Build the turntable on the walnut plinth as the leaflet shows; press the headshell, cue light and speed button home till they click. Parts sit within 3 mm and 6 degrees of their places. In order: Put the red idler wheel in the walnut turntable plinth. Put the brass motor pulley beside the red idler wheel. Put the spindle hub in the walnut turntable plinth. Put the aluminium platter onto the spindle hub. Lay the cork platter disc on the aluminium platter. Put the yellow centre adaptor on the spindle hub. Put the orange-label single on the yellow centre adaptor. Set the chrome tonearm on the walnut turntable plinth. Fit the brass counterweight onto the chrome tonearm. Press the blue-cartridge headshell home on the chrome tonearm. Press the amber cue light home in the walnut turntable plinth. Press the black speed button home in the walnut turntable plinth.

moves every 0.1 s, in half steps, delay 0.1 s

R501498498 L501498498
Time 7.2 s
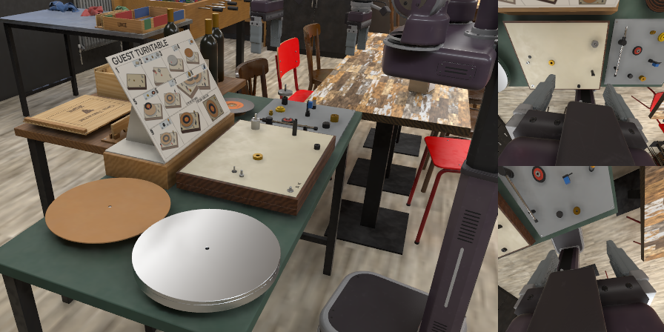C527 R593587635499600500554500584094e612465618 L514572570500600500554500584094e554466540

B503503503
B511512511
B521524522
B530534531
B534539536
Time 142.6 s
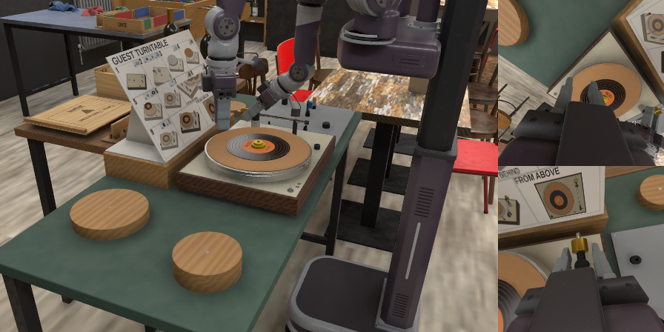C527 R503628589434570526538500593041e553520581 L486602500499600501479499598032e518482510

hold
R502472501500500500515
R503448503498500501500
R510438512493498496500
R517444522488498489500
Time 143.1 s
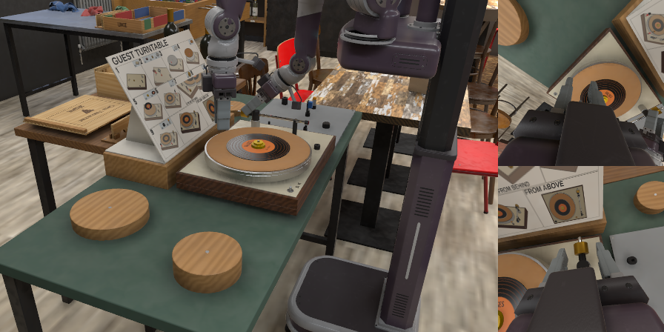C527 R503621589434571525537502593056e554515582 L487602500499600501479499598032e518482510

R525466534480496483500
R532490543475494478500
R537500547474494476500
R542502548477494473500
R544504549480494468500
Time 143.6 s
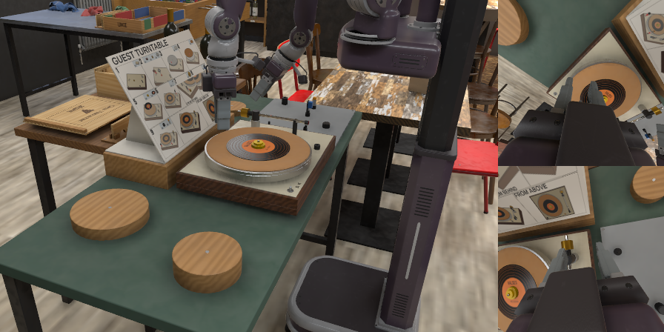C527 R510616599447585506534514593056e556500598 L487602500499600501479499598032e518482510

R545502553486498467500
R546502557495500464500
R546502557502502464500
R546502555504502463500e471484536 Le502500499
R544500556503500461500
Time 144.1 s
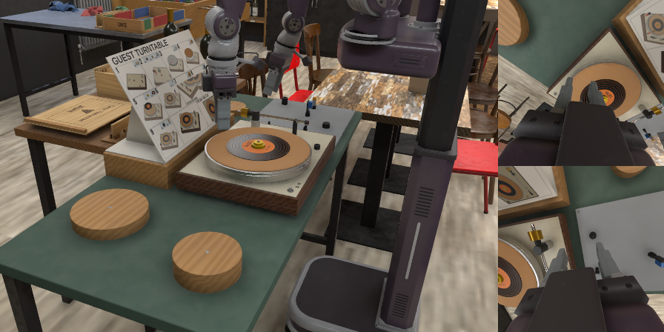C527 R522617614476597499537510593056e557495614 L487602500498600501479499598032e518482510

R545504558499500463500
R548510561498500465500
R553522565494500466500
R556534569492500465500
R559538572487500464500
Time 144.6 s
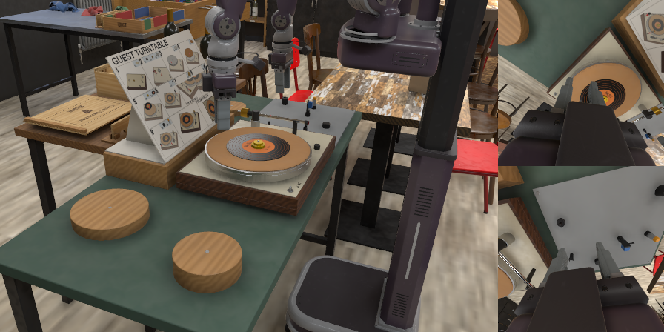C527 R536621631512599496537500593056e550499630 L487602500498600501479499598032e518482510

R559538572484500467500
R557538573484500469500e474556585 Le502500499
R556538569486500469500
R549540558489500472500
R539538545494500479500
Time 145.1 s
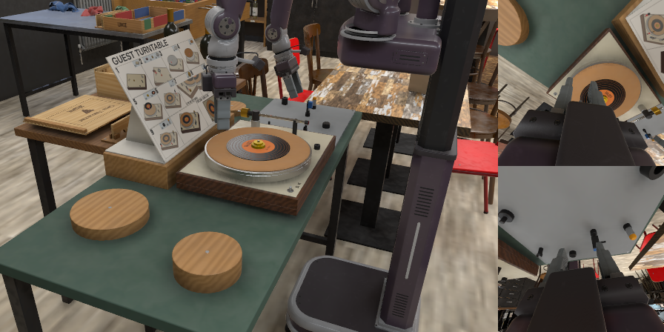C527 R549631649538591483538502593056e546511647 L486602500498600501479499598032e518482510

R523534527498500488500
R511530509
R504518501
hold
hold
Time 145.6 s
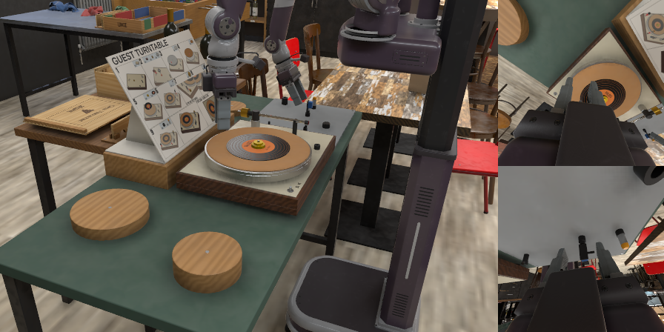C527 R553638653545587481538501592056e547523653 L487602500498600501479499598032e518482510

hold
hold
R510516499
R520534496
R524542495
R521536494502498501500
